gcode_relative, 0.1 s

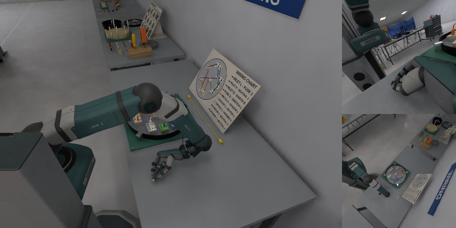R 129 -330 30, -76 46 -47, 52 85 0, 1, tips 14 36 123, 16 58 125, 7 45 63. Base. Camera -355 -394 766, 76 1 -65, 1 -100 0

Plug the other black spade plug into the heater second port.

G91 G1 X20.9 Y2.6 Z14.2 A-0.3 B-0.8 C3.5 S0.0
M100 (thumb) 0.7 -1.0 0.0
M100 (index) 0.8 1.0 0.1
